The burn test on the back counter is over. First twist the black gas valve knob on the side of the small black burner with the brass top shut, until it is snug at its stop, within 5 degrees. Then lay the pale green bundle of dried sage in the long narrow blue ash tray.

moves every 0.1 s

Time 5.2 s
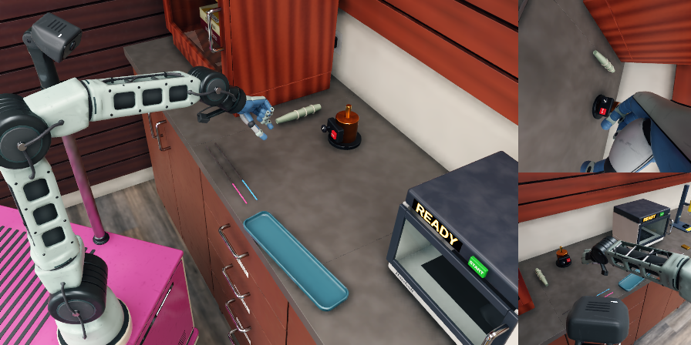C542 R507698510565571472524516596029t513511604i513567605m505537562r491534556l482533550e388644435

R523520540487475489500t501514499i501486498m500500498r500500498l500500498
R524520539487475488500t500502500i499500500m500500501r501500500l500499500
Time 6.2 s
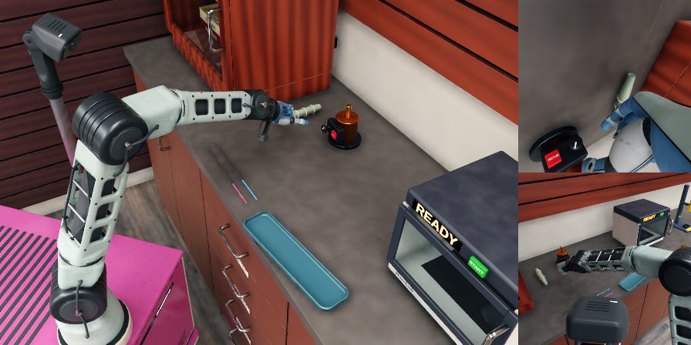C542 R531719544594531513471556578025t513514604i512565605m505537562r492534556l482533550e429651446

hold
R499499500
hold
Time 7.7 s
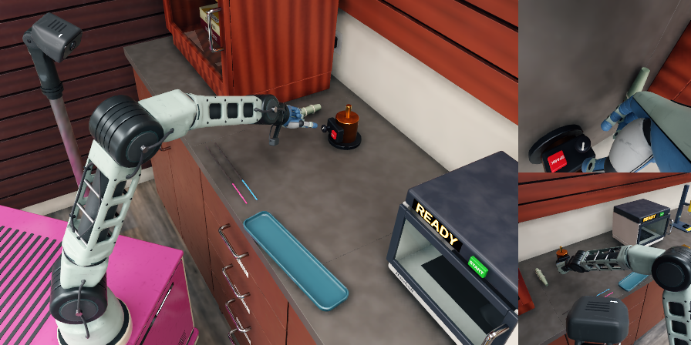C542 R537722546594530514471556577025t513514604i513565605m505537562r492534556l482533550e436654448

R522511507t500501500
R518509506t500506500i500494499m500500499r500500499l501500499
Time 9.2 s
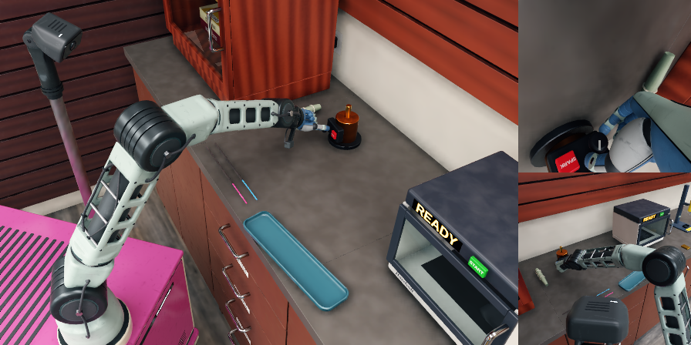C542 R547728550594530515470556577015t513520604i513557605m505536562r492534555l482533550e447660452

Rt500504500i500495500
Ri500495500
R499499499t500504500i500501500
Rt500502500i501495499l500500499
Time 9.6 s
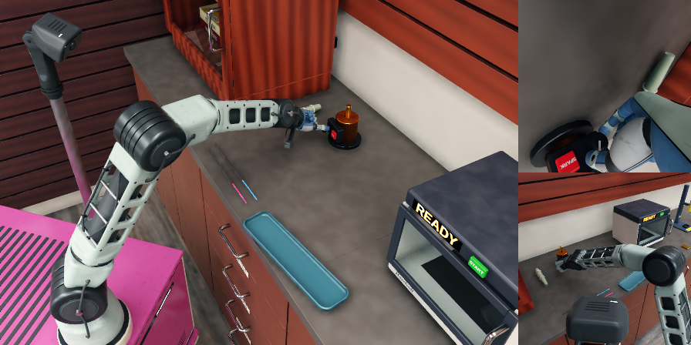C542 R547728550594530515470556577012t513522604i512556606m505536563r492534555l482533551e447660452

Rt501507498i502491497m500500498r500500498l500500498
Ri502489497m500500497
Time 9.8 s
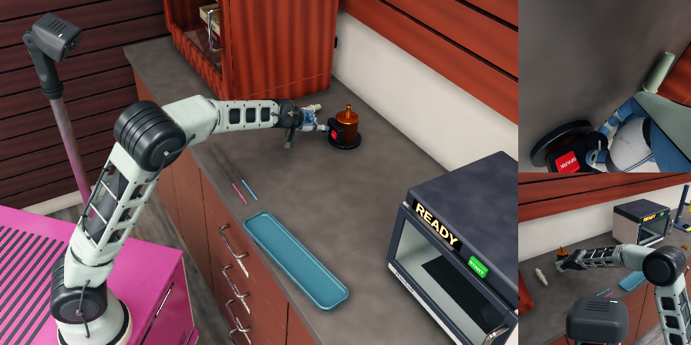C542 R547728550594530515470556577011t513523604i513555605m505536562r492534554l482533549e447660452

Rt501508498r500500497l501500498
Ri501491498m500500497l501500498
Rm500500497r500500498
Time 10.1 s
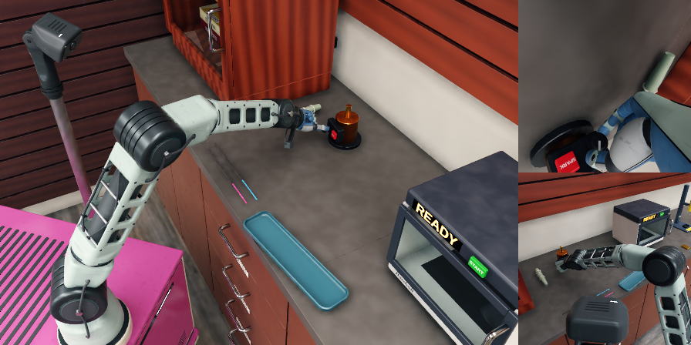C542 R547728550594530515470556577011t513523604i513555605m505536560r492534552l483533548e447660452

Rr500500498l500500498
Rm500500497r500500498l500500498
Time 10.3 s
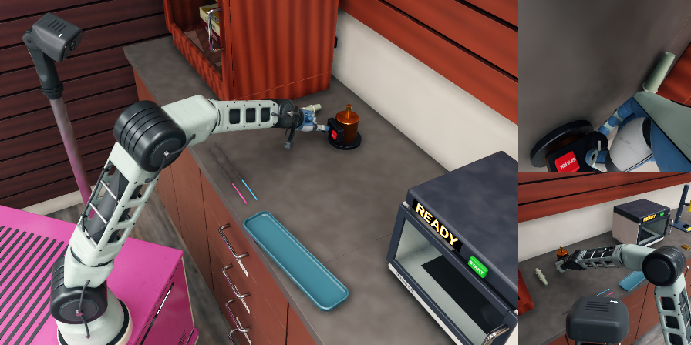C542 R547728550594530515470556577011t513523604i513555605m506537558r492533551l483533547e447660452

hold
R499499500497499498500m500500497r500501498l500501498
R499499500493498495500
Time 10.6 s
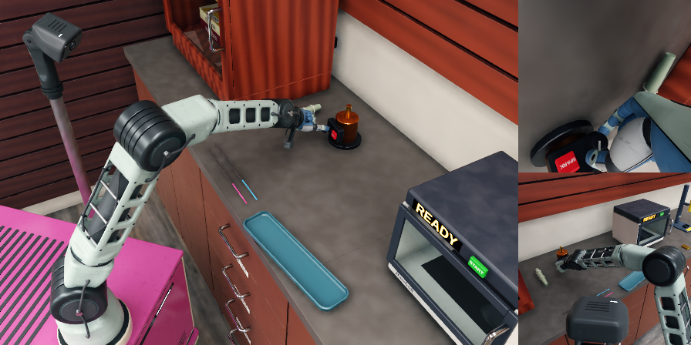C542 R547728550594530515470556577011t513523604i513555605m506537556r492533550l482533545e446659452

R499500500489497492500
R499500500487496490500m500501499r499501499l500501499
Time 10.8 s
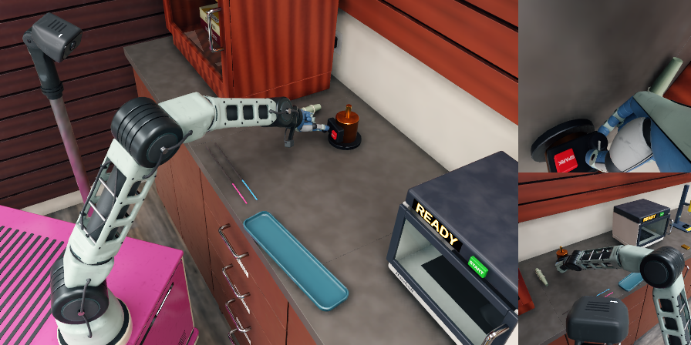C542 R547728550596525515472565571011t513523604i513554605m506537554r492534549l482534544e444659455

R499500500486495490500
R499501499485495490500
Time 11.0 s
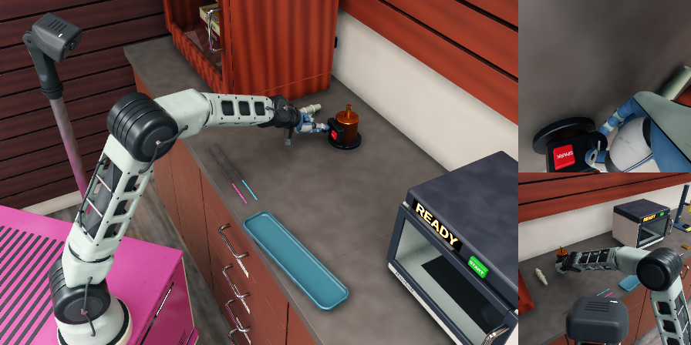C542 R547728550597520516475572565011t514523604i513554605m506537554r492535548l482534544e441659458

R499501499485495490500
R499500499485495491500
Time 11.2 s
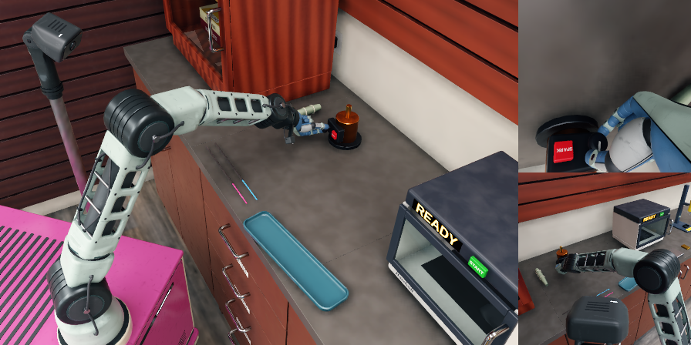C542 R547728550597514518478581555011t514522604i513554605m506537553r491535548l482535544e439658461

R499500499485495492500
R499500499485495492500
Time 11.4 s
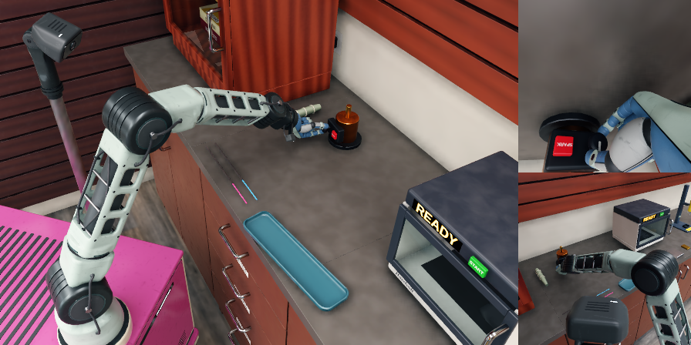C542 R547728550597508521483589542011t514522604i513554605m506537553r491535548l482535544e438658463

R499500499485494492500
R499500499484494492500
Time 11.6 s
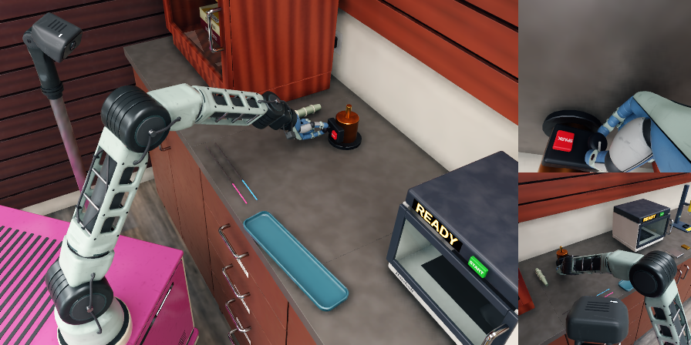C542 R547728550597505525487594531011t514522604i513554605m506537553r491535548l482535544e437658465

R499500499484494492500
R500500499484493493500
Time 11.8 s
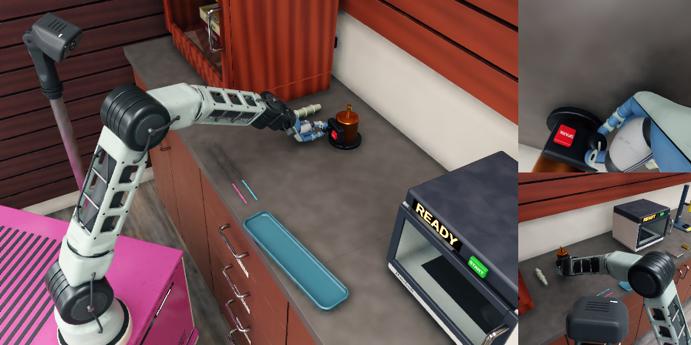C542 R547728549596502529493598519011t514522604i513554605m506537553r491535548l482535544e436659466

R500500498485493494500
R499499499485494494500
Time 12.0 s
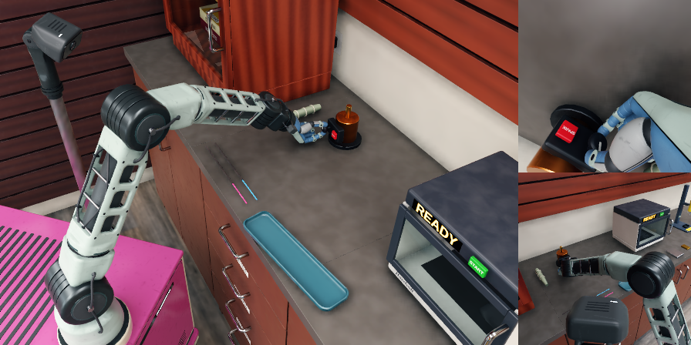C542 R547728549594501534497600507011t514522604i513554605m506537553r491535548l482535544e437659466

R500499499484494494500
R500499499483493494500
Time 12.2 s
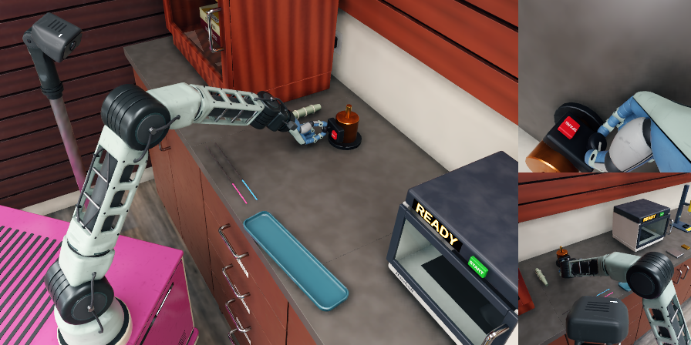C542 R547728549592500538502600495011t514522604i513554605m506537553r491535548l482535544e437659467

R500499499483493495500
R500499499484494496500
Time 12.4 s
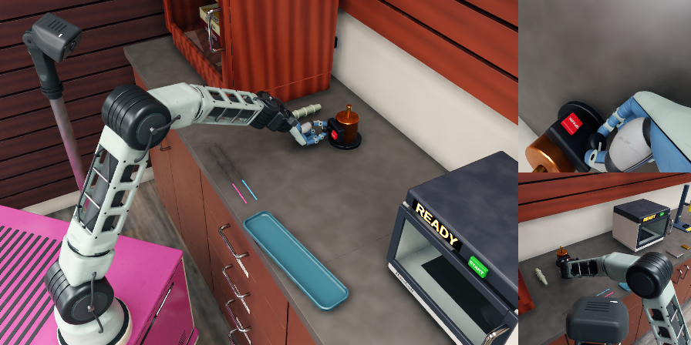C542 R547728549590501543507598482011t514522604i513554605m506537553r491535548l482535544e437659467

R500498499484494496500
R500498499483494496500
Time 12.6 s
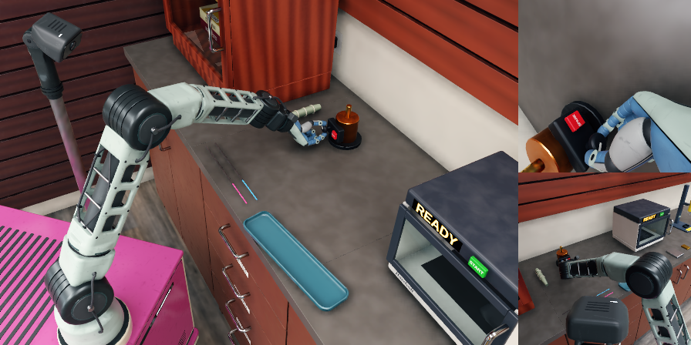C542 R547728549588504547511595471011t514522604i513554605m506537553r491535548l482535544e437659468

R500498499483494496500
R500498499483494497500
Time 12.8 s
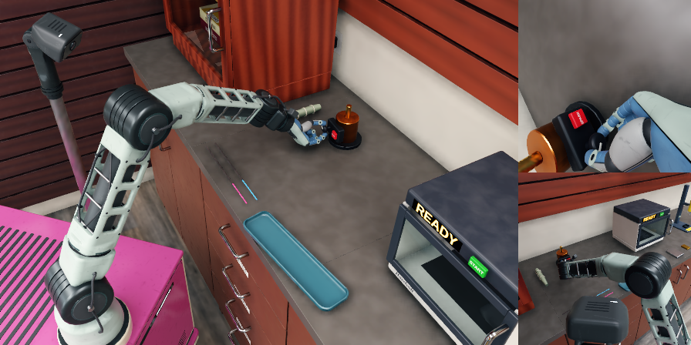C542 R548728549586507550516590460011t514522604i513554605m506537553r491535548l482535544e438660468

R500498500483494498500
R500498500483494498500
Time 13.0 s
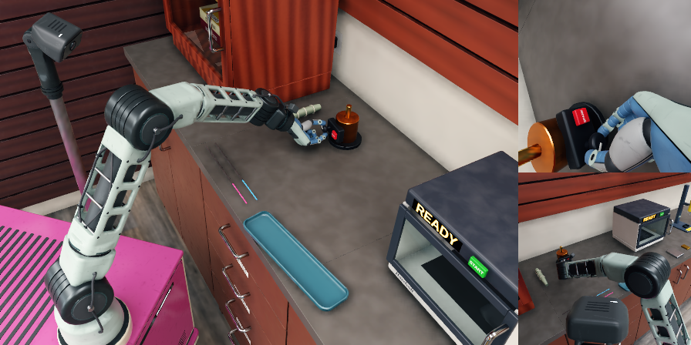C542 R548728549584512552520584449011t514522604i513554605m506537553r491535548l482535544e438660468

R500498500486496498500
R499498500490497498500t498506499i500494499r500501499
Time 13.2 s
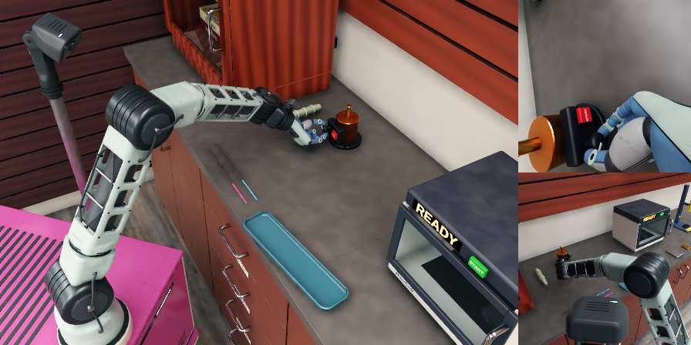C542 R548728549583517554523577441011t515522604i513554605m506537553r491535548l482535544e438661469

Rt499502500i500498500r500501500
R499499500499500500500t499499500i500501500r500499500
